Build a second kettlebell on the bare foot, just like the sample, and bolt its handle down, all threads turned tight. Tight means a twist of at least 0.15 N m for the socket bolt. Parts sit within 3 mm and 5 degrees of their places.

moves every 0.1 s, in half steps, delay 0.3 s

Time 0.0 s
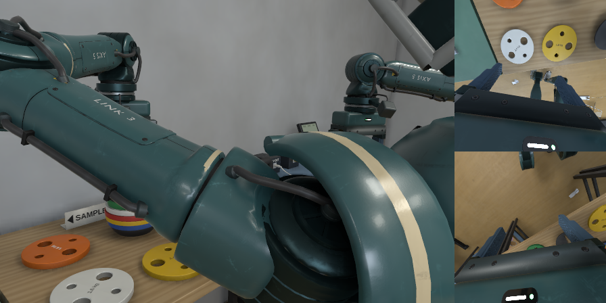C511 R570543427500600500410500457110e644502428 L450540405500600499590500543110e447499331

hold
R500494500 L500494500
R500480500e500482500 L500480500e500482500
R500464500e500464500 L500464500e500464500
R500456500e500454500 L500456500e500454500
R500460500e500458500 L500460500e500458500
R500472500e500468500 L500470500e498468499
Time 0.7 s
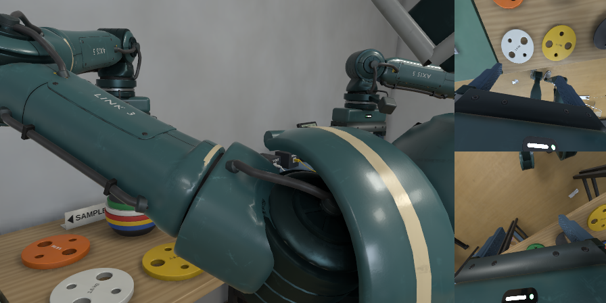C511 R570540428500600500410500457110e644500427 L450537405500600499590500543110e448497331

hold
R500498500
hold
hold
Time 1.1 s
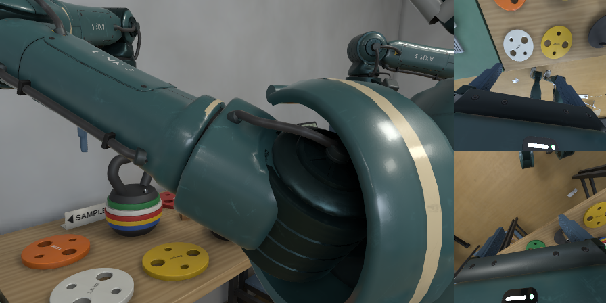C511 R570533427500600500410500457110e644492427 L450530405500600499590500543110e447489331

hold
B501499500
B506497501
B514493503
B523488506
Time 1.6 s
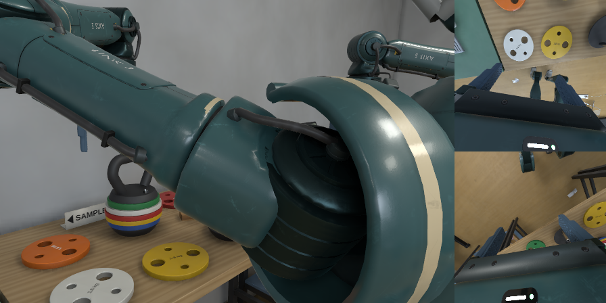C511 R570533427500600500410500457110e644491428 L450530404500600499590500543110e447488331

B531482508
B539478509
B546475510
B552472512
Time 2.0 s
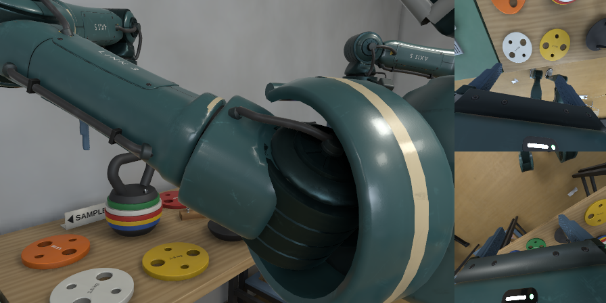C511 R569533433500600500410500457110e644491434 L449530409500600499590500544110e448488336

B557469513
B560467514
B562467515
B563467515
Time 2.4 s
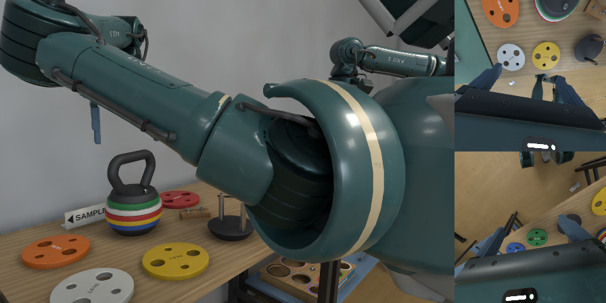C511 R567533454500600500411500454110e642491457 L448530426500600499588500547110e448488353

B562467514
B560467514
B558468514
B553471512
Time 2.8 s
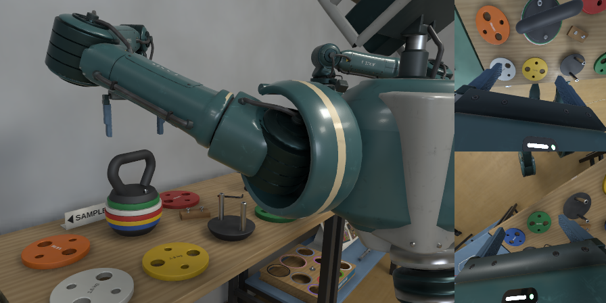C511 R563533483500600500413500450110e637491489 L445530450500600499586500550110e449488377

B547475511
B540479509
B533482508
B524486506
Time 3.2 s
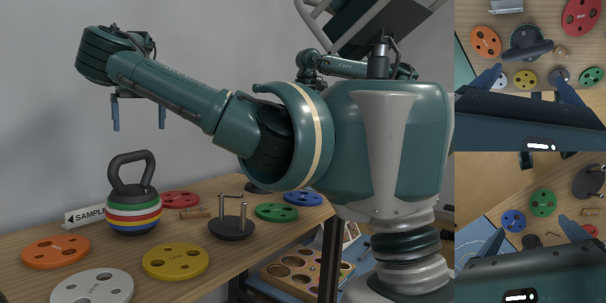C511 R558533510500600500415500447110e632491519 L442530473500600499584500554110e448488400

B516491504
hold
hold
hold
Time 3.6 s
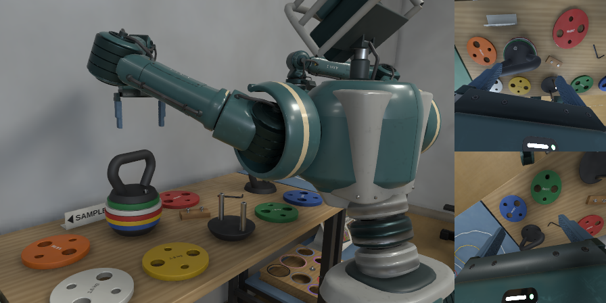C511 R555533526500600500417500445110e628491537 L439530486500600499583500556110e447488413

hold
hold
R507522508500492500460
R515548514500482500460
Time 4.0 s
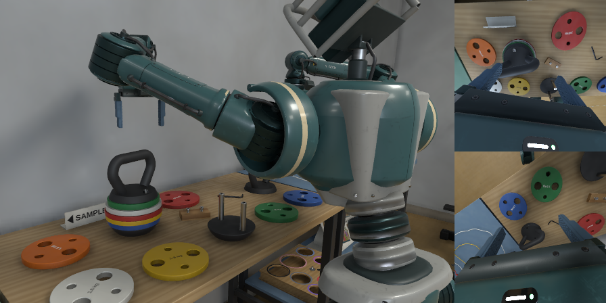C511 R554533527500600500417500445110e628491538 L439530487500600499583500556110e447488415

R524580523500472500460
R530600529500466500500
R534610531500462500500e541556503
R535612533500460500500e541550499
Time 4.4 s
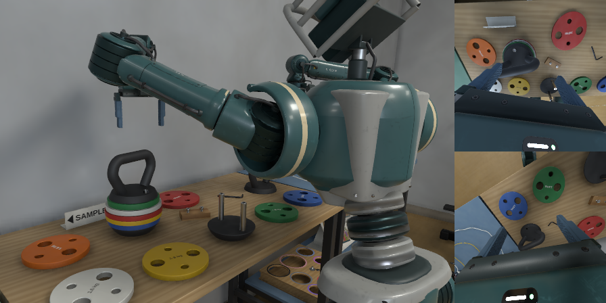C511 R556537529500600500420500440099e630494539 L439530487500600499583500556110e447488415

R535614533500460500500e538550497
R536616534500460500500e534550495
R536610532502462501500e530544493
R532602530502464501500
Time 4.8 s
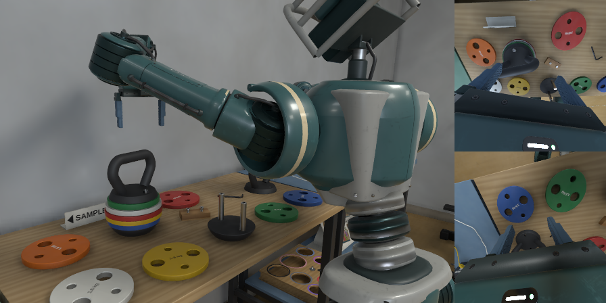C511 R562559536500600500438500421068e637505540 L439530488500600499583500556110e447488415

R526582524500470500500
R518556518500480500500
R509530509502490501500
hold
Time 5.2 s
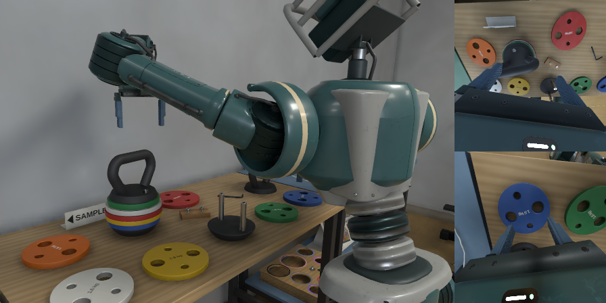C511 R569583543500600500462500407068e644515539 L439530488500600499583500556110e447488415

hold
hold
hold
hold
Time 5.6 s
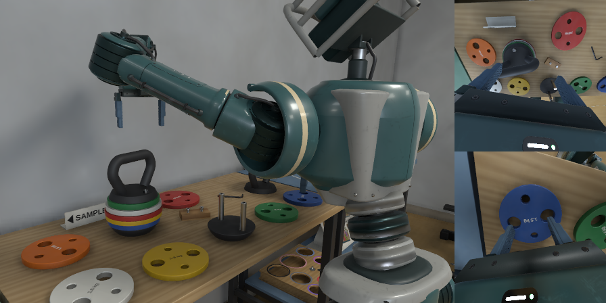C511 R571590545500600500471500404068e645518539 L439530488500600499583500556110e447488415

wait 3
R498514499
R498530499
R500538500
R500534500
R500528500
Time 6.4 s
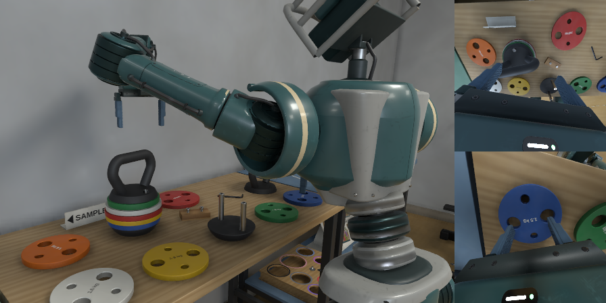C511 R571592545499600500471500404068e645518539 L439530488500600499583500556110e447488415

R500524500
R500514500
hold
R500500500
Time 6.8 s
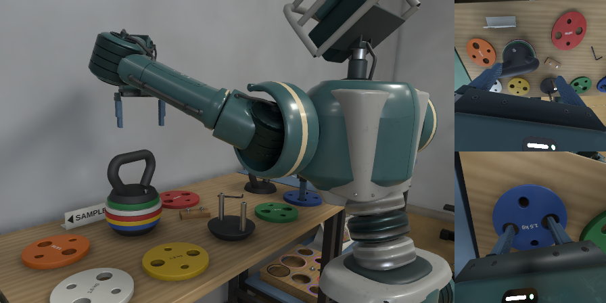C511 R571599545500600500471500404068e643521539 L439530488500600499583500556110e447488415

hold
R500500500500500500460
R500500500500500500460
R500500500500500500460
R500500500500500500460
R500500500498500499490
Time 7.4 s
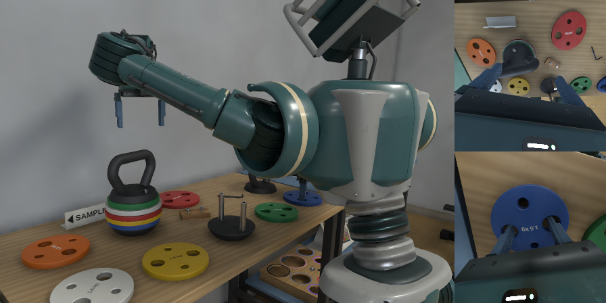C511 R571600545500600500471500404066e643522539 L439530488500600499583500556110e447488415

R500500500500500500490
R500500500500500500490
hold
hold
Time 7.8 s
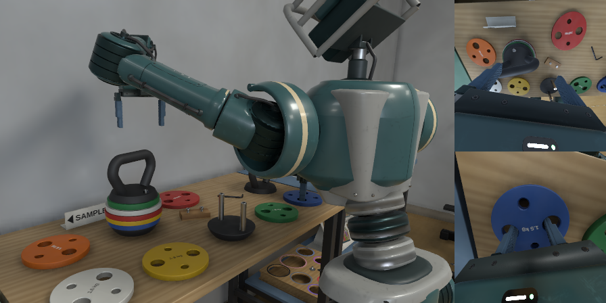C511 R571600545500600500471500404055e643522539 L439530488500600499583500556110e447488415

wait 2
R498478499
R497454496
R486430488502504501500
R473426473502508501500e487470504
R452430444500516500500e466470514
R435442424499522502500e440478521 Le500500500
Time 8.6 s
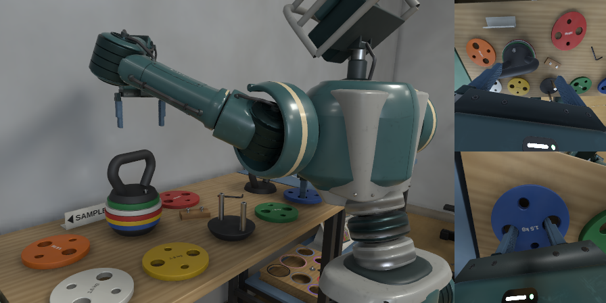C511 R571596545500600500471500404055e643521539 L439530488500600499583500556110e447488415

R426454411499526502500e424480522
R428462407500526500500e409480521
R427462409500526500500e404480516
R427460409499526502500e399480509
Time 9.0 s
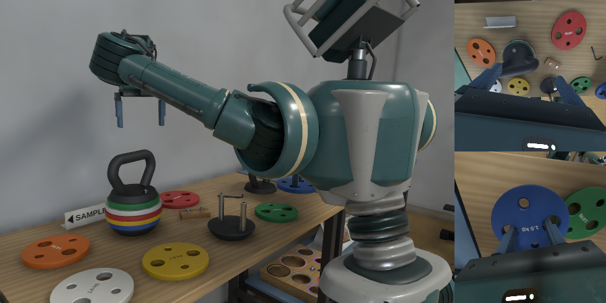C511 R561584532500600500458500409055e637516542 L439530488500600499583500556110e447488415

R429462410499526502500e398482502
R427460409501526503500e389478493
R430464413500524500500e387476483
R435464420500524500500e397476477
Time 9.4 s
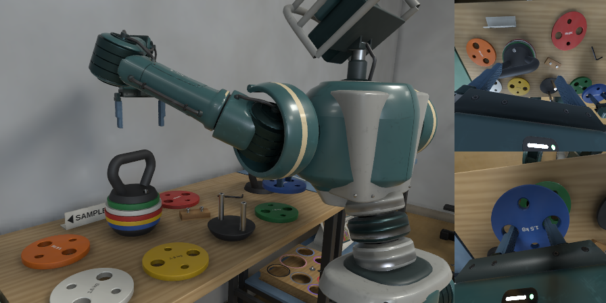C511 R547578513501600500441500419055e617513545 L438530488500600499583500556110e447489415

R447468433499520502500e420482477
R462474451499514502500e445486481
R480484477e473494491
Re493494496
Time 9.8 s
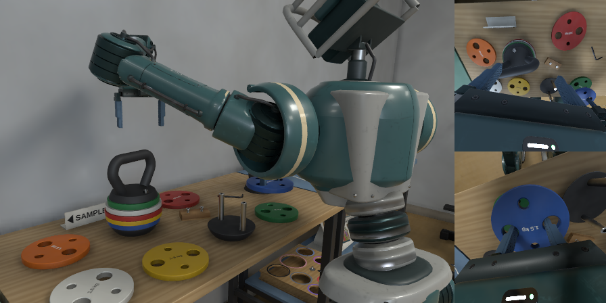C511 R533573496501600500428501431055e594509542 L438530488500600499583500556110e447489415

hold
hold
hold
hold
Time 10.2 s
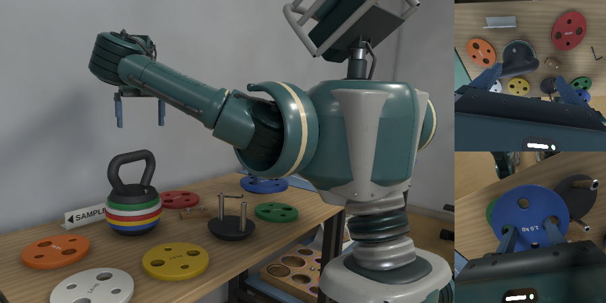C511 R529571491501600500425500434055e586507540 L438530488500600499583500556110e447488415

R484494487500502500500
R467498472
R450498457500502500500
R442494450
R438492446
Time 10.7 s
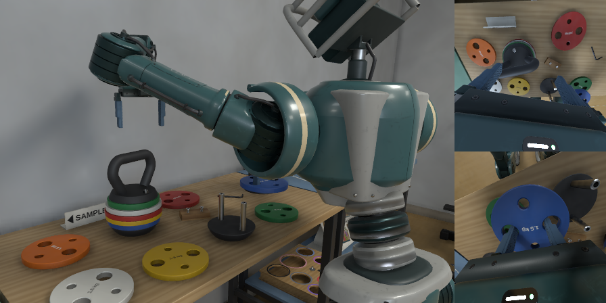C511 R528571491501600500425500434055e585508539 L439530488500600499583500556110e447489415

R438490446
R446490452
R455490461
R467492472
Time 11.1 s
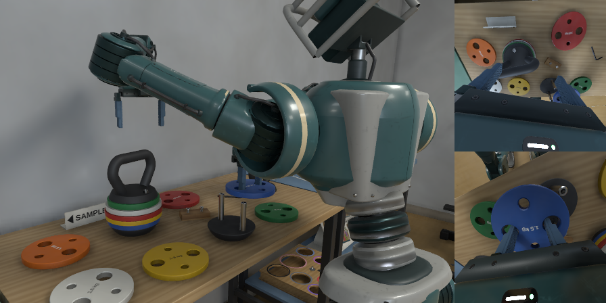C511 R517573481501600500424501435055e571509532 L438530488500600499583500556110e447489415

R477494479
R488498489
R496504495
R500508500
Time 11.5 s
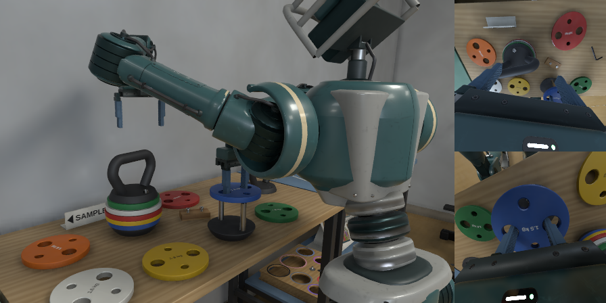C511 R507573472501600500424501435055e561509524 L438530488500600499583500556110e447489415

R503508499
hold
hold
hold
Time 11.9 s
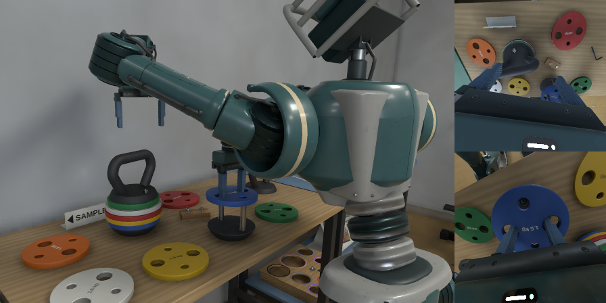C511 R505575471501600500424500435055e559511523 L439530488500600499583500556110e447488415

R500490500
hold
R500500500
R500518500
R500534500
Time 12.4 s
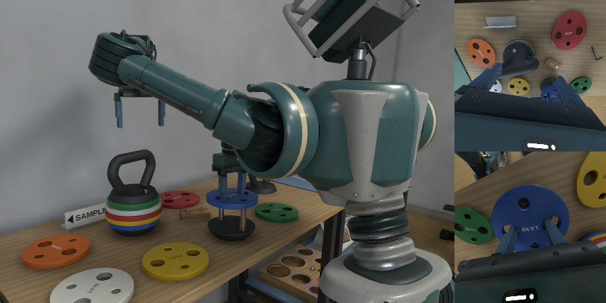C511 R505576471501600500424500435055e559511523 L438530488500600499583500556110e447489415

R500542500
R501542498
R501540498
R503534499
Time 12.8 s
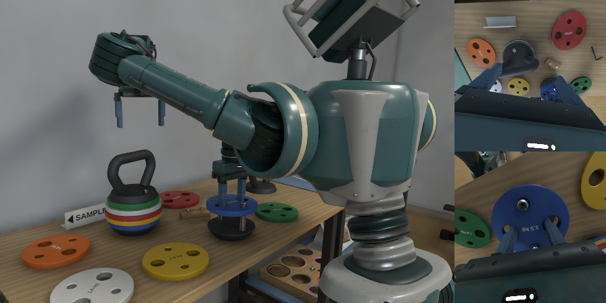C511 R505583471501600500424500435055e558514523 L438530488500600499583500556110e447489415

R502522501
R500512500e496502495
R500510500e496500495
R501506498
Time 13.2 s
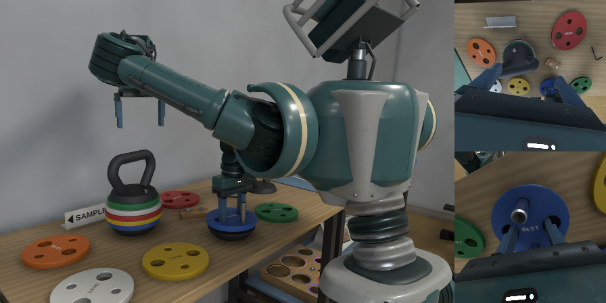C511 R505592471501600500424500435055e557519522 L438530488500600499583500556110e447489415

R503506499
hold
hold
R503516499500500500515
hold
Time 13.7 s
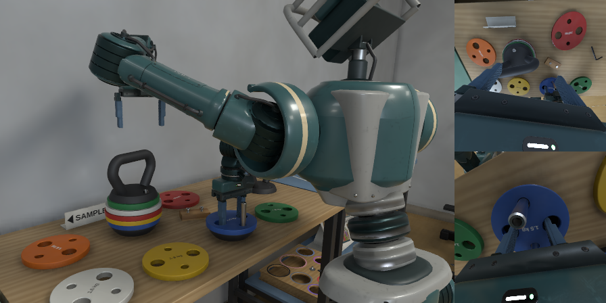C511 R505594471501600500424501435055e557520522 L439530488500600499583500556110e447489415

hold
R499510497
hold
hold
R502484501 L506520514500496500471
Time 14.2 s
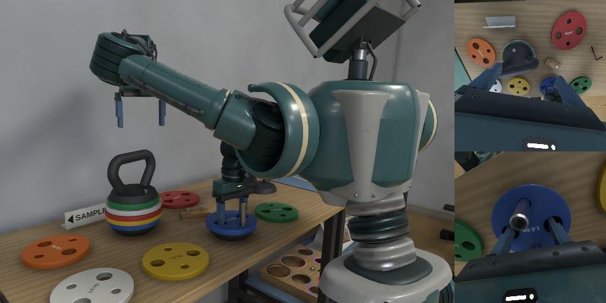C511 R505595471500600500424500435070e557520522 L439530488500600499583500556110e447489415

R502454501 L513542531500492500500
R502426501 L523568552500486500500
R502414501 L530584565500482500500
R499422502 L533596573500482500500
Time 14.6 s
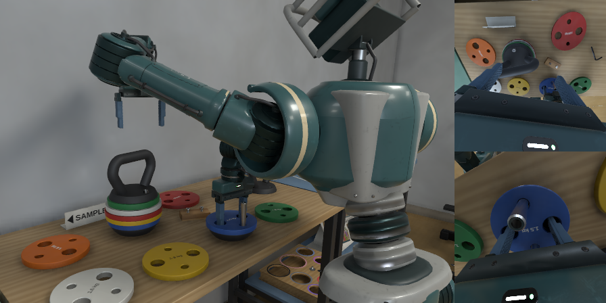C511 R505594471501600500424501435070e557520522 L439531488500600499582500557105e447489415

R499438502 L532598574502482501500e512528569
R500466500 L532598574503480499500e517530572
R501486498 L533600575503480499500
L533600575500480500500
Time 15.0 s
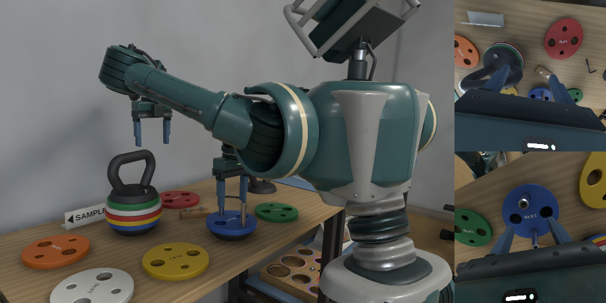C511 R505577471500600500424500435070e559511523 L445548501500600499575501566081e448494427

L533598575502480501500
L533596573502480501500
L529590566503482499500
L524572555503486499500
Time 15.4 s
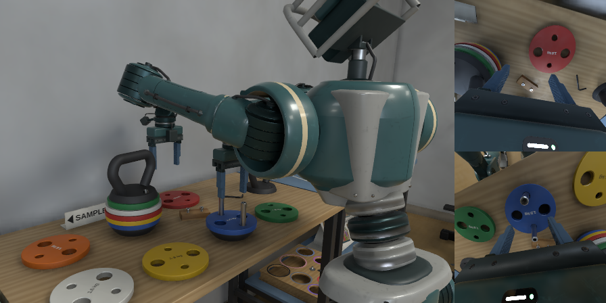C511 R505573471501600500424501435070e559509523 L451568516500600499565501576081e452502443

L518550540502490501500
L507524522
hold
hold
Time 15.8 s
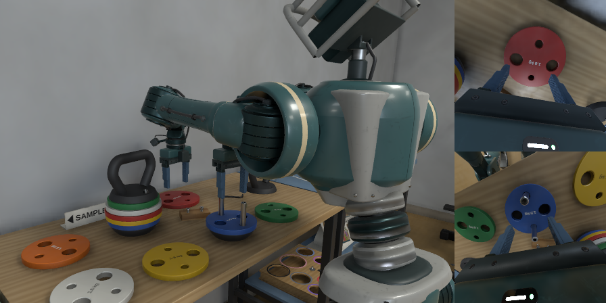C511 R505573471501600500424501435070e559509523 L457587530501600499555500583081e461514457

hold
hold
L496516498500498500500
L493532496
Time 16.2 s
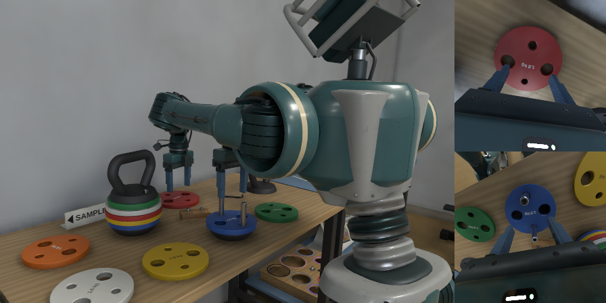C511 R505573471501600500424501435070e559509523 L458590533500600500554500584081e464517460

L494542495500498500500
L495538497
L497534496
L498526499
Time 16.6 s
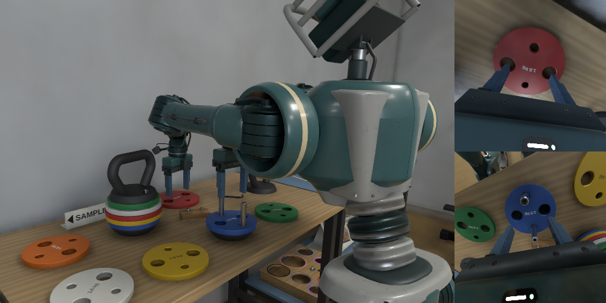C511 R505573471501600500424501435070e559509523 L457594532500600500553500585081e463518460

L500516500
hold
hold
L500500500500500500460
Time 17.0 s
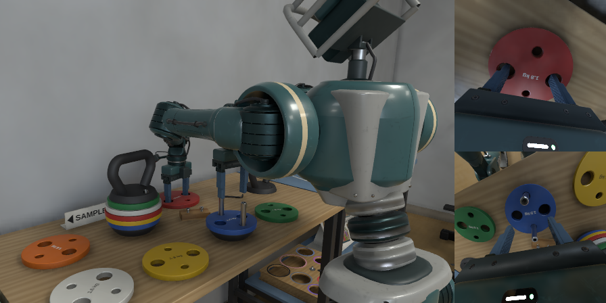C511 R505573471501600500424501435070e559509523 L457601532500600500552500585081e464522460

L500500500500500500460
L500500500500500500460
L498500499500500500460
L498500499500500500490
L498500499500500500490
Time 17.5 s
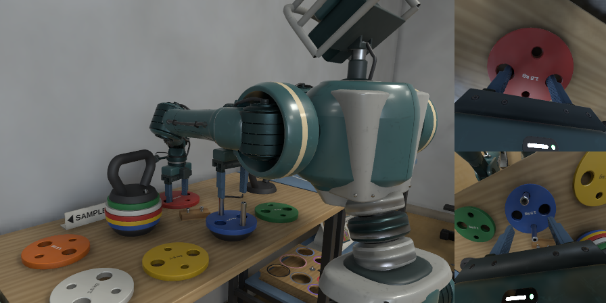C511 R505573471501600500424501435070e559509523 L457601532500600500553500585069e464523461

L498500499500500500490
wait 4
R499486502500500500508 L498476499
R499474502 L498452499
R500466500 L499416497e488446485
R504470497 L502390492e481432479
R504482497 L500370478e474424467
